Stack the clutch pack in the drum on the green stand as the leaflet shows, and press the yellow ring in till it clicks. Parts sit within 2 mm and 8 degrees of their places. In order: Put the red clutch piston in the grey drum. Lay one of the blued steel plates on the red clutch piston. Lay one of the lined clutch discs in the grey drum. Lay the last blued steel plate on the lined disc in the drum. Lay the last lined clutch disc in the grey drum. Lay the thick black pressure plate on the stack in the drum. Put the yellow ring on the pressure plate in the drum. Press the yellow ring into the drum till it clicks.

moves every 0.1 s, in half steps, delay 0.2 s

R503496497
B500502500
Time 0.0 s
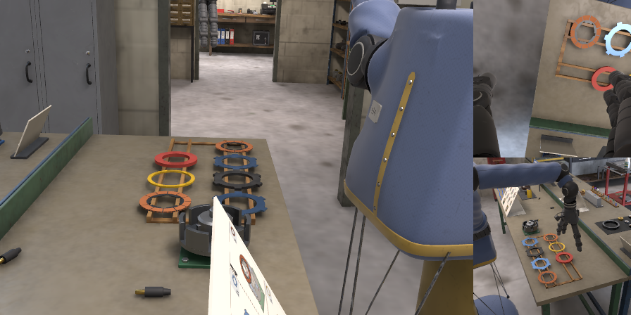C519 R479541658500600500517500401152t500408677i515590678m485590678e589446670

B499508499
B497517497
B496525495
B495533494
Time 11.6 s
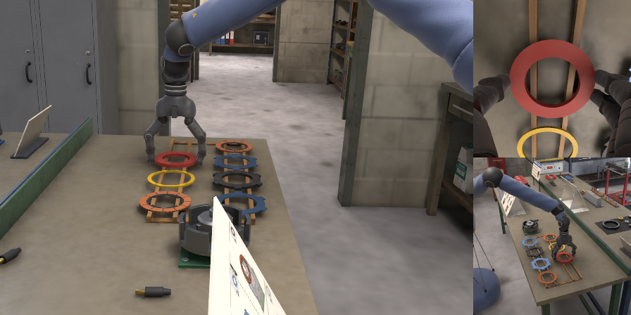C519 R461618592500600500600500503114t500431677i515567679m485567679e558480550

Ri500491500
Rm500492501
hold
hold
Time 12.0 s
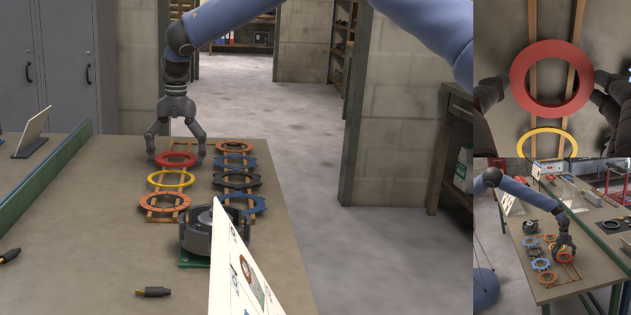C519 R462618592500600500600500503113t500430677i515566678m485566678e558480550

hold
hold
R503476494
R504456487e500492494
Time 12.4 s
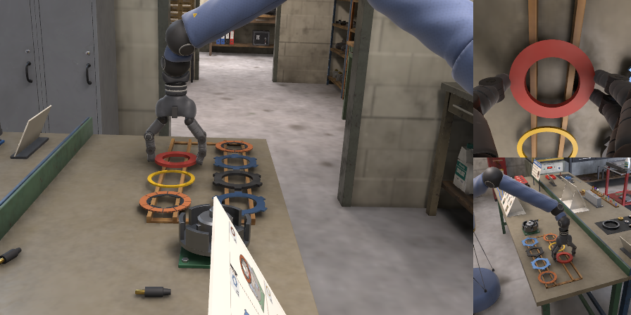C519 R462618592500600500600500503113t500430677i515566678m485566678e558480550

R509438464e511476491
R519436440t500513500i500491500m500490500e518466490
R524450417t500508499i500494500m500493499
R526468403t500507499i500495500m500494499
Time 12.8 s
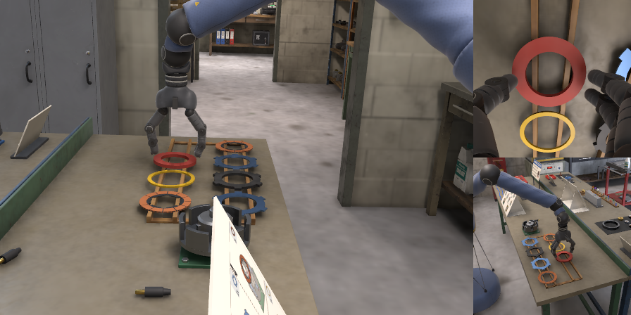C519 R463609587499600500600500503096t500441678i515559679m485560679e561475549

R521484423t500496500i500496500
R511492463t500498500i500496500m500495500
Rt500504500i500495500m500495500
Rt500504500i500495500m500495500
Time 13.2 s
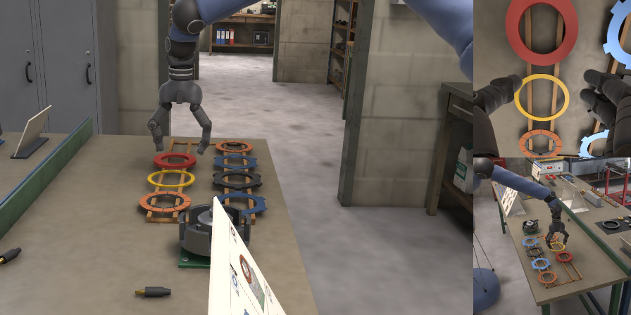C519 R467603571499600501600501503087t500444677i515553678m485553678e568467547

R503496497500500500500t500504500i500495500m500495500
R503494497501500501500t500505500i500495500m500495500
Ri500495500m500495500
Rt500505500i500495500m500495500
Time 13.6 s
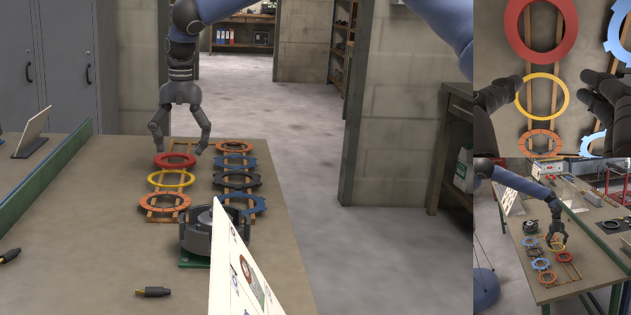C519 R467604571500600501600500503077t500448677i515548678m485547678e568467547

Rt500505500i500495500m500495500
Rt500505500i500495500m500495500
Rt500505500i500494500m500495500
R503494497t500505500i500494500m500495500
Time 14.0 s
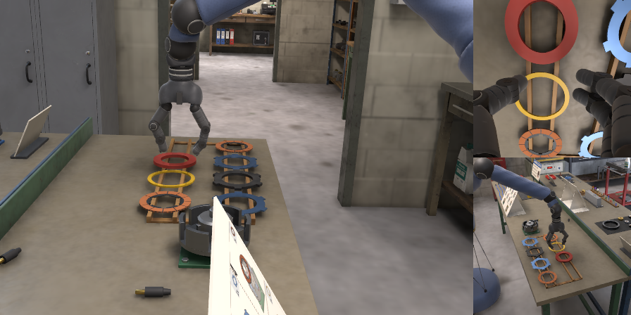C519 R467604571499600501600501503064t500455677i515541678m485541678e568466547

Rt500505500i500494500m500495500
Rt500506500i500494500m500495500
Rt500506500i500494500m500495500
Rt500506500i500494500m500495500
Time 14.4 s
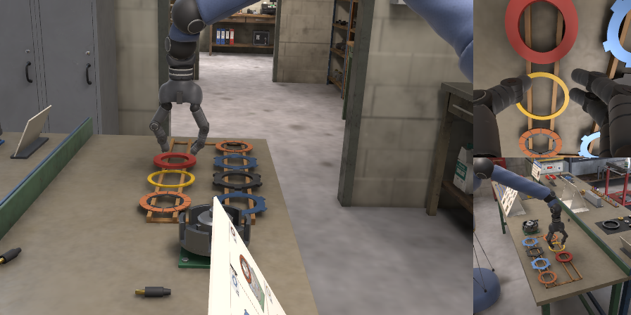C519 R467603571499600501600501503053t500460677i515535679m485536678e568466547

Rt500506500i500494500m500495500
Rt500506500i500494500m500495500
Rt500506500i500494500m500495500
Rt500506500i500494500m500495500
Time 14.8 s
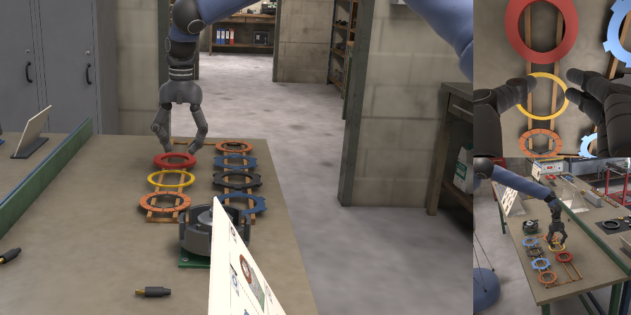C519 R467603571499600501600501503039t500468677i515528679m485530678e568466547

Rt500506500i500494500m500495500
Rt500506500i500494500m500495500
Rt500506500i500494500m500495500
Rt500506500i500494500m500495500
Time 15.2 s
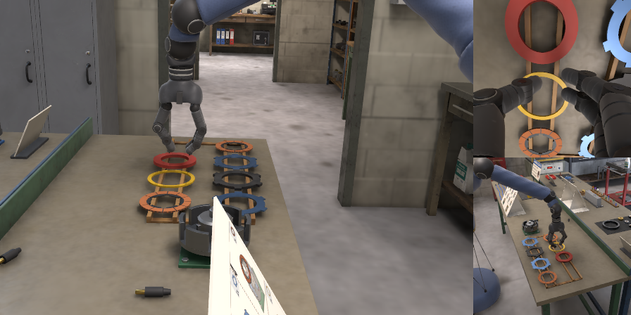C519 R467603571499600501600501503025t500475677i515521679m485524678e568466547

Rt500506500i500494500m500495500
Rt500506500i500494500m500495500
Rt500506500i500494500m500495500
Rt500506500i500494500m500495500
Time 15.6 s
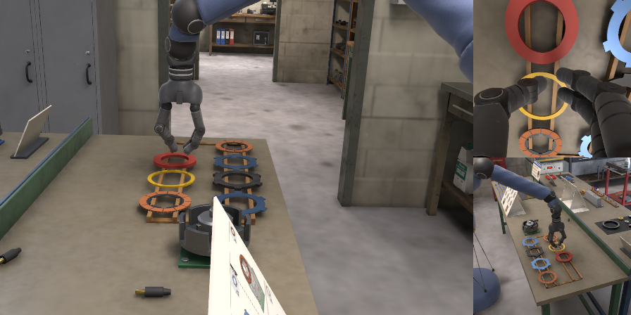C519 R467603571499600501600501503011t500483677i515514679m485518678e568466547

Rt500500499i500502500m500498500
R500498506t500488500i500513500m500508500
R498502517t500479500i500522499m500518500
R495504526t500475500i500526499m500524500
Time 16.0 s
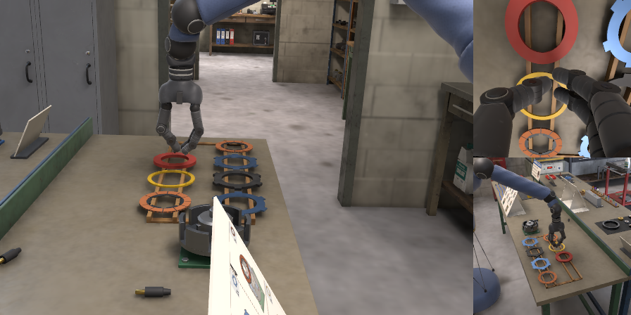C519 R467603571499600501600501503003t500487676i515511679m485514678e568466547

R492504528t500474500i500527500m500527500
R491504530500500500500t500474500i500528500m500527500
R492504531t500473500i500528500m500527500
R492502528500500500500t500473499i500528499m500527499
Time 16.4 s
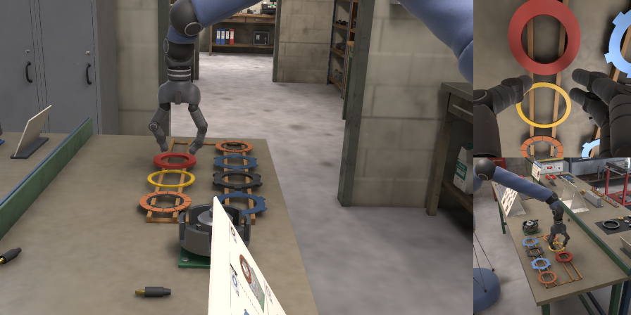C519 R465605576500600501600500503062t500457677i515541678m485541679e566468547

R494502527t500481499m500519499
R492504528
R492502528i500504500
R494502527500500500500t500499500
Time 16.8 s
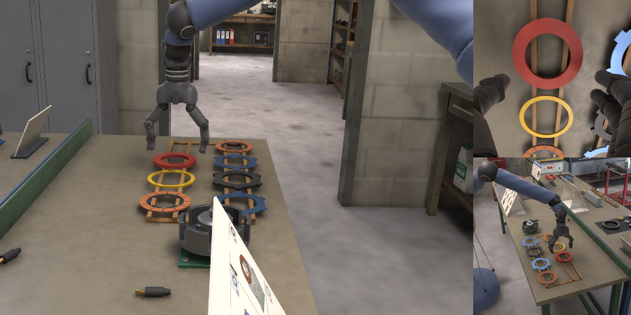C519 R463607584500600500600500503124t500426676i515572678m485572678e562472548

R495502523m500501500
R496500516
hold
hold
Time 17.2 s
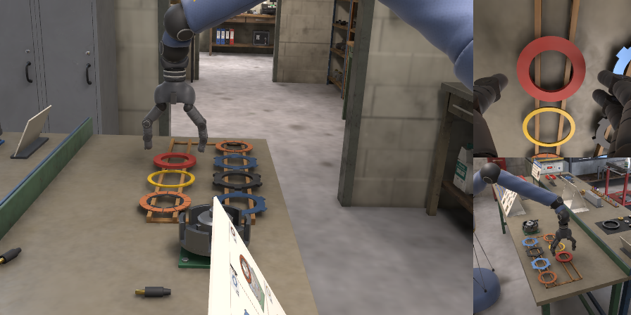C519 R461608589500600500600500503126t500425676i515574678m485573678e560474548

hold
hold
hold
hold
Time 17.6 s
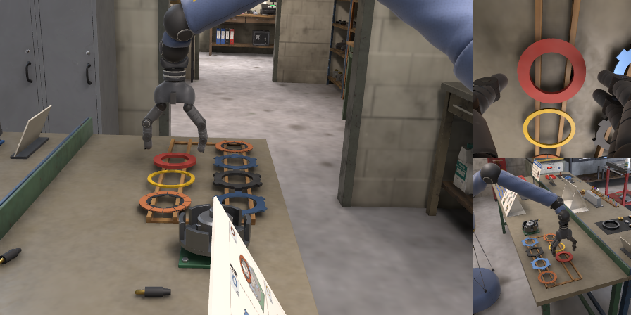C519 R461608589500600500600500503126t500425676i515574678m485573678e560475548

hold
hold
hold
hold
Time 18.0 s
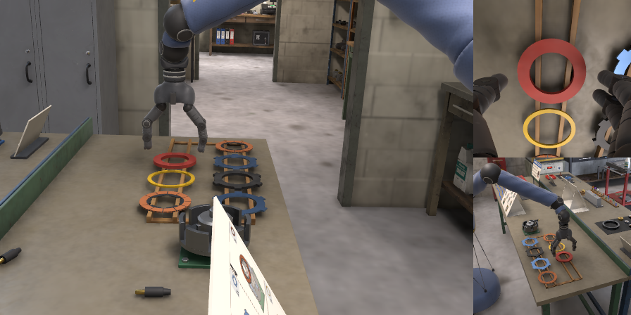C519 R461608589500600500600500503126t500425676i515574678m485573678e560475548

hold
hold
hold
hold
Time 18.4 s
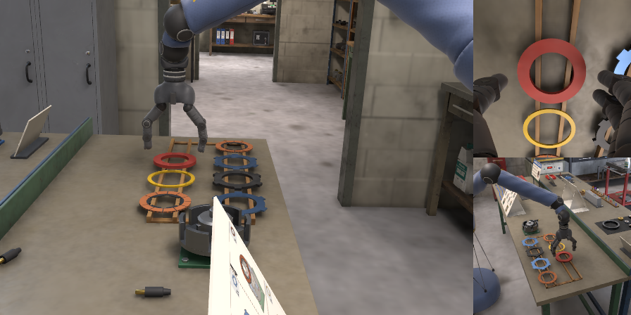C519 R461608589500600500600500503126t500425676i515574678m485573678e560475548

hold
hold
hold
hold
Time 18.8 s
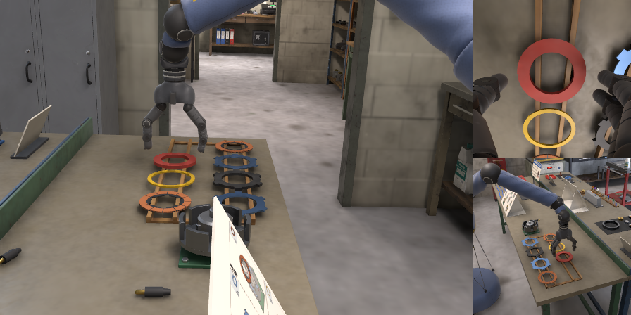C519 R461608589500600500600500503126t500425676i515574678m485573678e560475548

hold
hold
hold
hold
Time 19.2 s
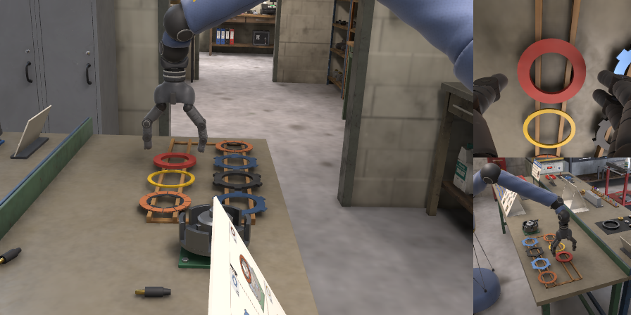C519 R461608589500600500600500503126t500425676i515574678m485573678e560475548

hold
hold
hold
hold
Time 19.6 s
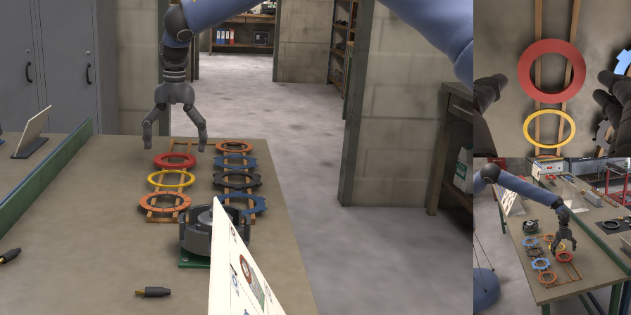C519 R461608589500600500600500503126t500425676i515574678m485573678e560475548

R503512497
R503528497
R501536499
R501532499
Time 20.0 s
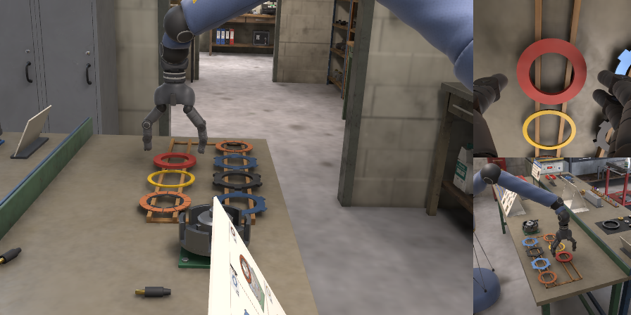C519 R461610589500600500600500503126t500425676i515574678m485573678e559475548

R501524499
R503514497t500505500i500496500m500496500
R503506497t500506500i500495500m500495500
Ri500495500m500495500
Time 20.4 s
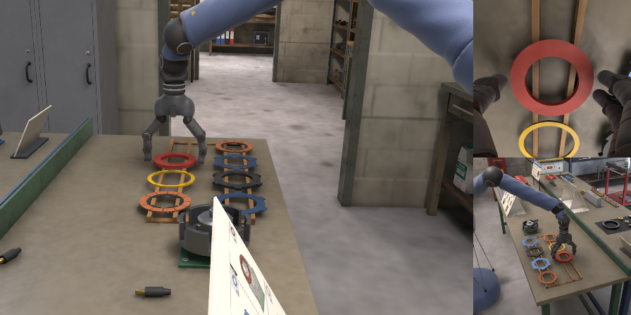C519 R461617589500600500600500503126t500425676i515574678m485573678e558479549

Rt500500501i500495500m500495500
Rt500497500i500495500m500495500
Ri500495500m500499500
Rt500503500i500498500m500497500
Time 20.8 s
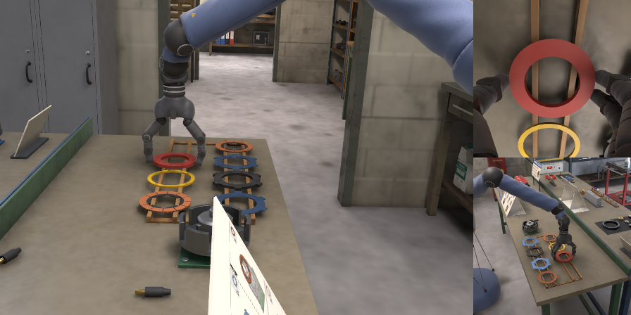C519 R461618589500600500600500503117t500429677i515568678m485568678e558480550

R501496499t500510501i500494501m500493501
Rt500517501i500489501m500488501
Rt500517501i500487501m500487501
Rt500519501i500485501m500485501
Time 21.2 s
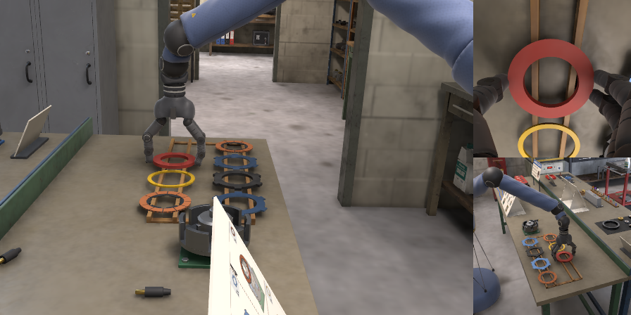C519 R461618589500600500600500503114t500429677i515565678m485565678e558480550

hold
Ri500485500
hold
hold
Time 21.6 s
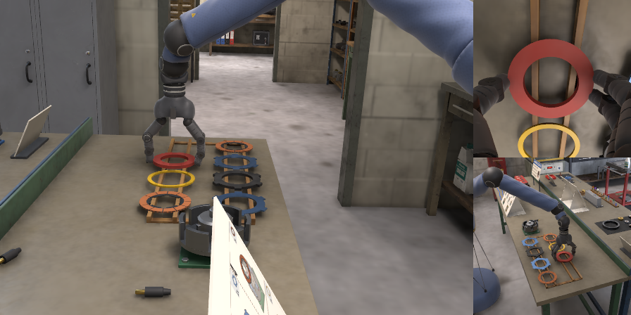C519 R461618589500600500600500503112t500430677i515564678m485565678e557480550

R503478494
R505458489
R509438467
R516432443
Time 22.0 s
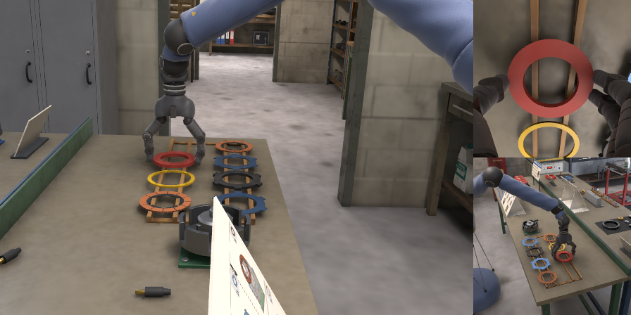C519 R461616589500600500600500503112t500430677i515564678m485564678e558479549

R522442419
R526462403
R527476396e525480499
R527478396e524482501
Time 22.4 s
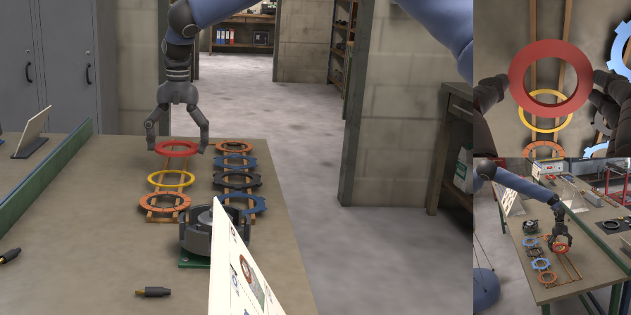C519 R465605576500600501600500503112t500429677i515564678m485564678e564469547

R530478396e526494511
R530476393e524502518
R530478393
R529476395
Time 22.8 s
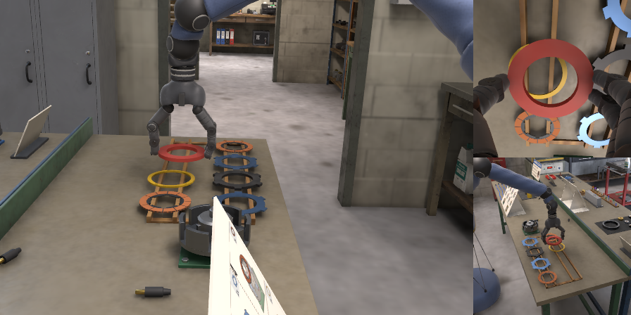C519 R471601555499600501600500503112t500429677i515564678m485564678e572464547

R529476392
R529476392e506492497
R529478395e505514515
R529478395497500500500e502516516
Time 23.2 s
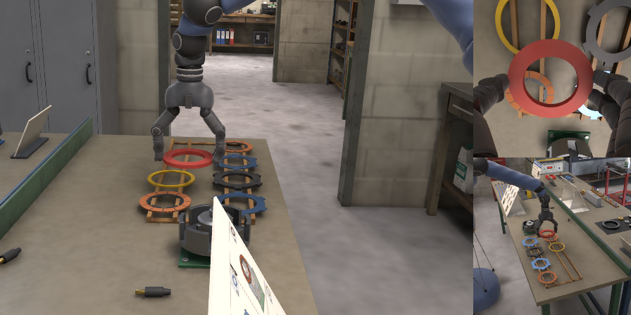C519 R477597533500600501600500503112t500429677i515564678m485564678e576461547

R529480395
R530480393
R530484390e483506495
R529490392e476522505
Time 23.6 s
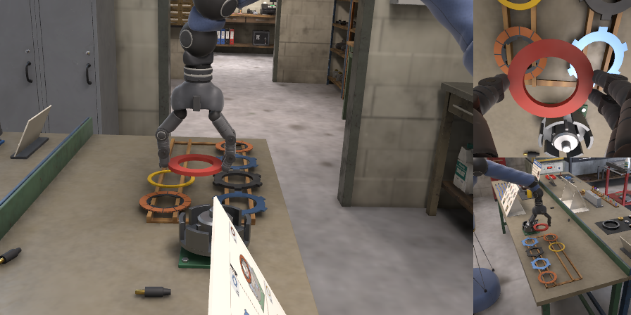C519 R483593511499600501600501503112t500429677i515564678m485564678e577460548

R529494395e472514495
R529496395e470502482
R530496396e463518492
R526500403e462524494
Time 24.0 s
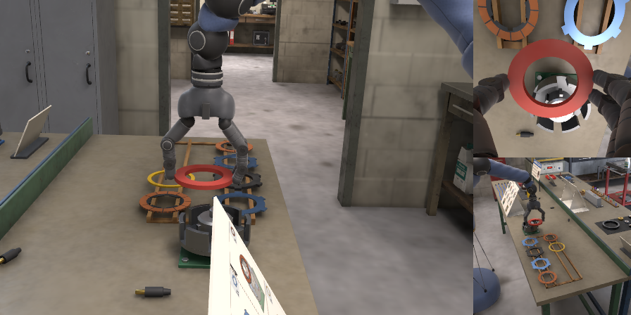C519 R489592489499600501600501503112t500429677i515564678m485564678e573461545

R520516427e463518489
R514530450e466516489
R508532474
R504526490
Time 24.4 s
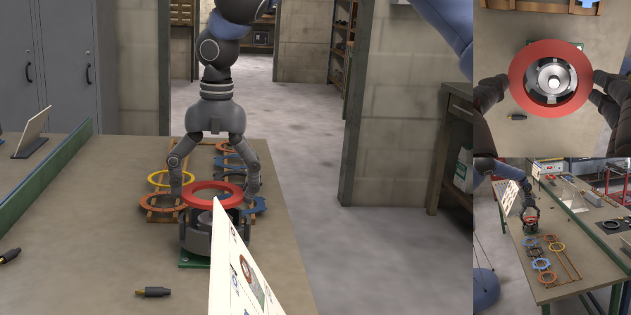C519 R494595471500600501600500503112t500429677i515564678m485564678e566462542

R501512499
hold
hold
hold
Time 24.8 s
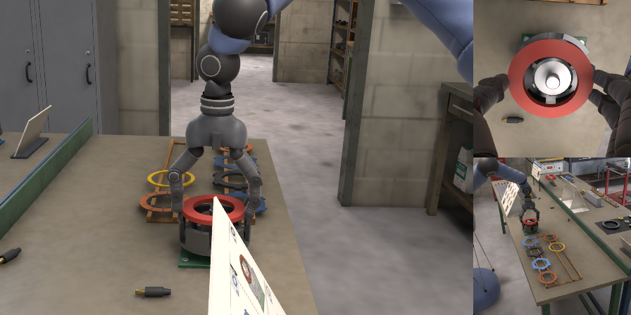C519 R494600469500600500600500503112t500429677i515564678m485564678e562464541

R504504498
R506512497
R506510497
hold
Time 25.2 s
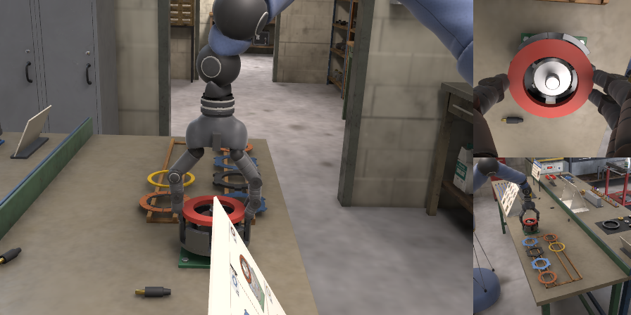C519 R494601469500600500600500503112t500429677i515564678m485564678e561465541

hold
hold
hold
R501498499t500510501i500493500m500493500
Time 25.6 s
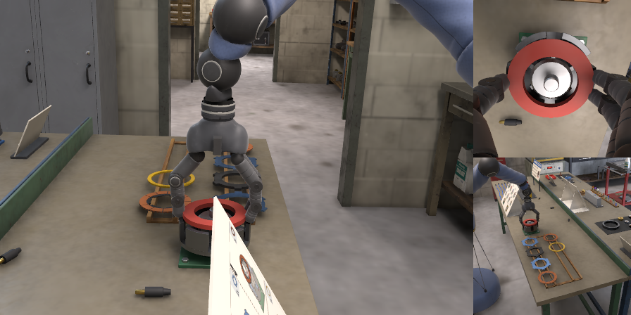C519 R495602469500600500600500503112t500429677i515564678m485564678e561466541

Rt500499500i500499500m500500501
Rt500498500i500501500m500501500
R503494497t500498500i500503500m500503500
Rt500497500i500504500m500504500
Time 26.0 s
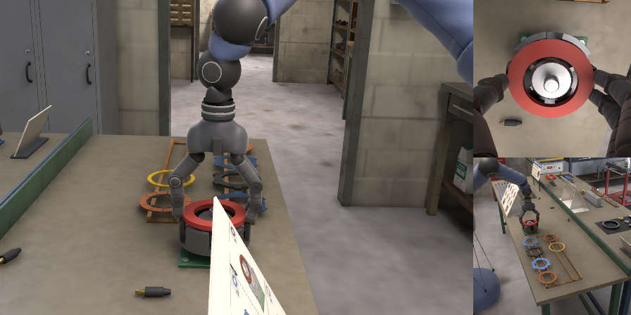C519 R494603469500600500600500503115t500428676i515565678m485565678e560466541

Rt500497500i500507500m500507500
Ri500506500
Rt500501500
Rt500501500
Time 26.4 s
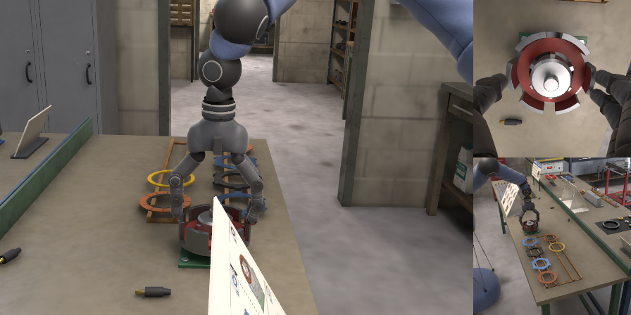C519 R495602469500600500600500503123t500425677i515570678m485570679e561466541

hold
hold
hold
R504478504t500499500i500501500m500501499
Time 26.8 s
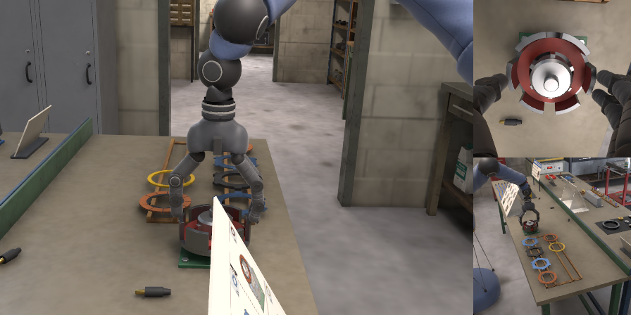C519 R495602469500600500600500503124t500426677i515572678m485572679e561466541

R506460517
R512462542m500501500
R520480569
R525492587e559528560
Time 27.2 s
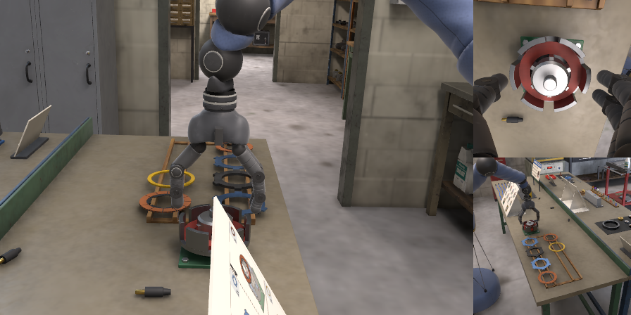C519 R495598472500600500600500503126t500425677i515573678m485573678e564464542

R523500594e559534562
R523506594e558538558
R523514591e554540554
R525524587e549544550
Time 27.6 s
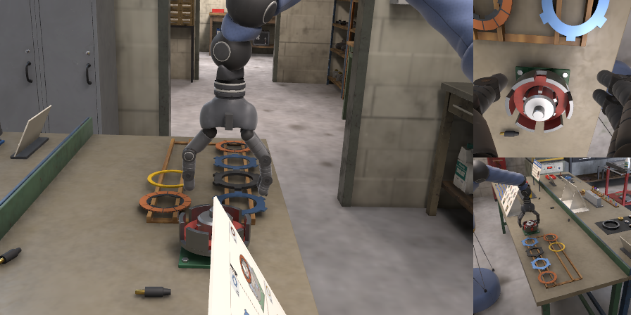C519 R499597491500600499600501503126t500425677i515573678m485573678e577468554

R523530583e542546546
R520536575e533548540
R517536563e526544533
R515532551e520536525
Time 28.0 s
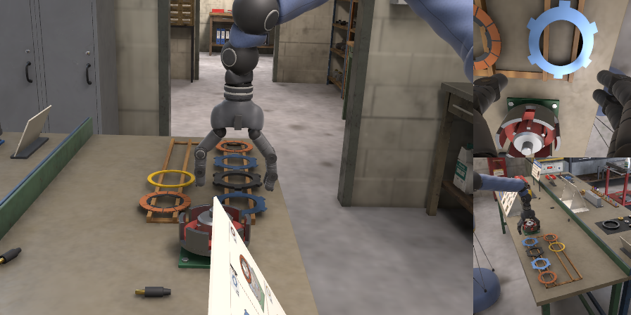C519 R504602509500600499600500503126t500425677i515573678m485573678e589477565

R512524539503500500500e513530518
R509514520
R504504504
hold
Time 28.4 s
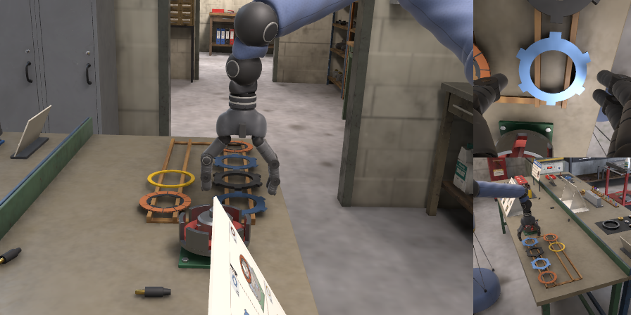C519 R506609520500600500600500503126t500425677i515573678m485573678e594485571

hold
R503512497
R503526497
R503534497
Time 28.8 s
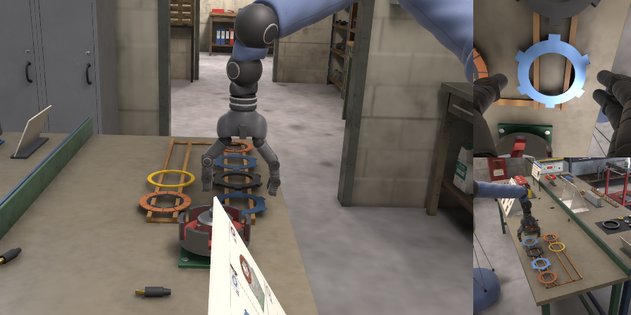C519 R506610520500600500600500503126t500425677i515573678m485573678e594485572

R501530496
R501524496
R501514496t500505500i500496500m500496500
R503506497t500506500i500495500
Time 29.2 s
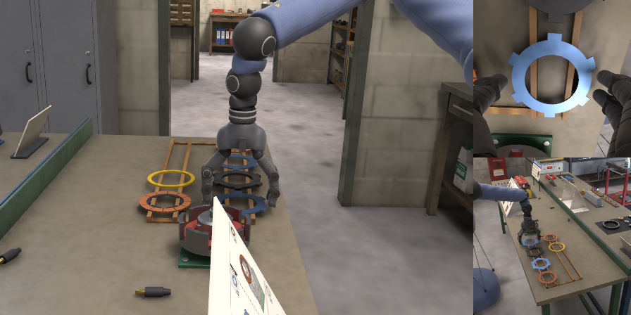C519 R506617519500600500600500503126t500425677i515573678m485573678e592487572

R503502500i500495500m500496500
Rt500501500i500495500m500495500
R501498499t500497500i500495500
Ri500495500m500495500
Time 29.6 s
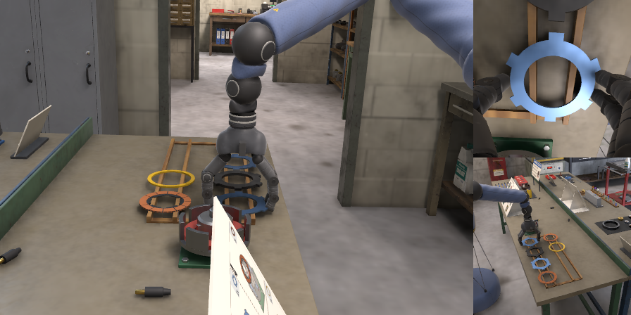C519 R506619519500600500600500503117t500430676i515568678m485569678e591488572

R503496497503500500500i500500501m500495500
Ri500501500m500495500
R500496497500500500500m500495500
Rt500506501i500498500m500499500
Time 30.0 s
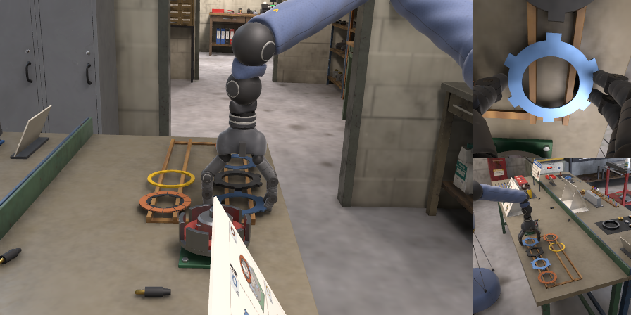C519 R506619519500600501600500503116t500426676i515565678m485564678e590488572

Rt500510501i500495500m500497500
Rt500511501i500494500m500496500
Rm500493501
R503494497t500509501i500493501m500491501
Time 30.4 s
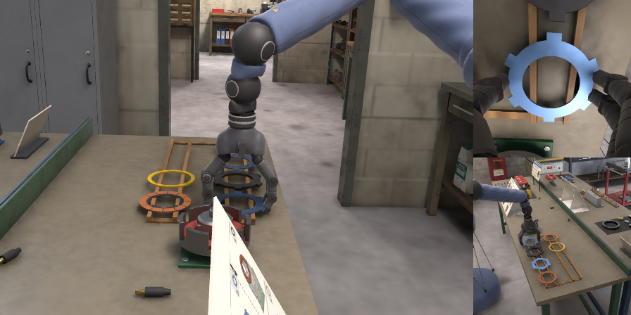C519 R506619519500600501600500503113t500429677i515564678m485564678e590488572

R503478497
R503458497
R501432499i500494500
R501414496
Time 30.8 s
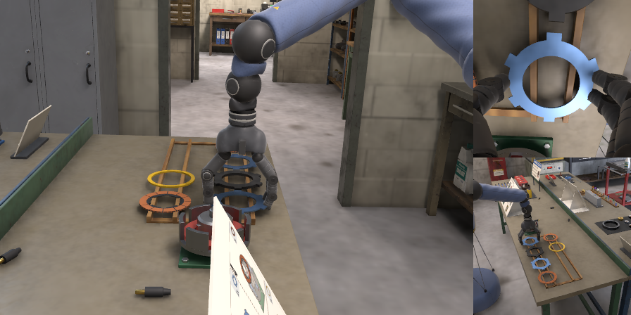C519 R506617519500600501600500503112t500429677i515564678m485563678e591488572

R497406480e514464486
R492412462e498460476
R484440432
R480468408
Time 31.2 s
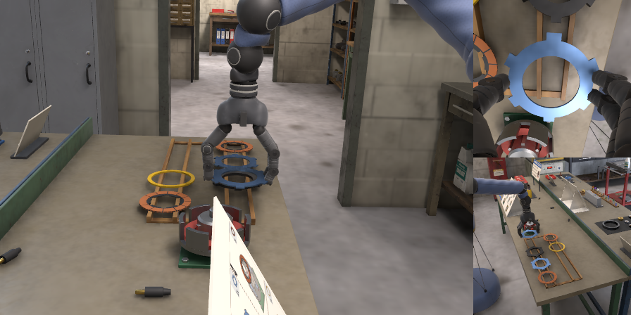C519 R506600517499600501600501503112t500429677i515563678m485563678e596481570

R477488397
R476494394
R478498396
R479498397e432482452
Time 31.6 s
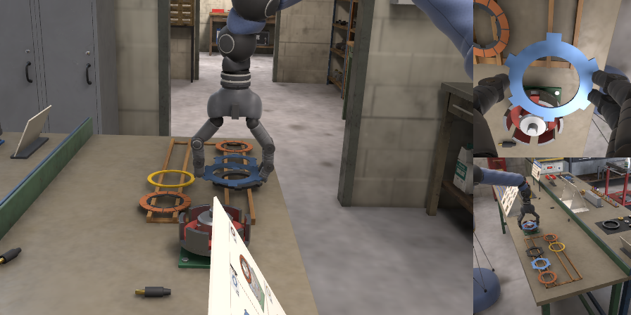C519 R501594499500600502600500503112t500429677i515563678m485563678e586470559

R479498400e435488455
R480502408
R484516430
R492530453
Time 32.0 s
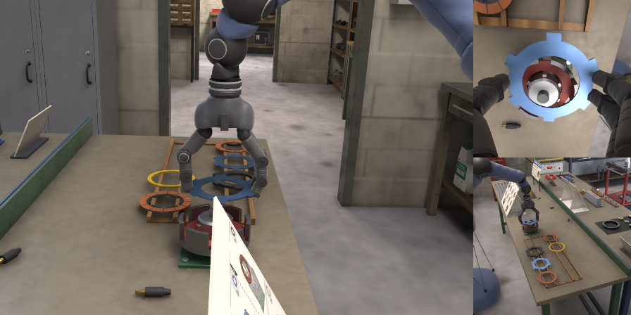C519 R497594478500600502600500503112t500429677i515563678m485563678e571464547

R498534479
R500528494
R501514499
hold
